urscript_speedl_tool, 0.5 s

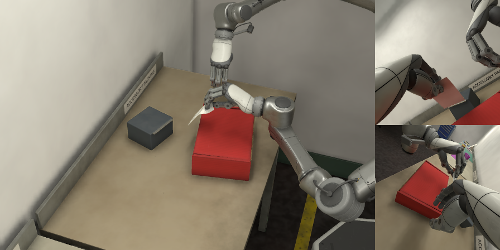R 132 1019 1503, 1 100 2, -24 2 -97, 35, tips 14 25 134, 25 76 135, 6 76 135, -11 77 131. L 81 989 1334, -77 59 24, 56 81 -20, 0, tips 18 -45 133, 25 -56 136, 6 -59 135, -11 -55 130. Base. Camera 1979, 0 63 78, 100 -1 0

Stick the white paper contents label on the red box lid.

speedl(in_tool([0.000, -0.001, 0.000, 0.00, 0.00, 0.00]), a=5) # right
rq_move(169) # right
set_thumb([0.000, 0.000, 0.000]) # right
set_index([0.000, 0.000, 0.000]) # right
set_middle([0.000, 0.000, 0.000]) # right
set_ring([0.000, 0.000, 0.000]) # right
speedl(in_tool([0.014, 0.073, -0.095, 0.18, -0.20, -0.18]), a=5) # left
rq_move(255) # left
set_thumb([-0.002, 0.000, 0.000]) # left
set_index([0.000, 0.000, 0.000]) # left
set_middle([0.000, 0.000, 0.000]) # left
set_ring([0.000, 0.000, 0.000]) # left
set_base([0.000, 0.000, 0.000])
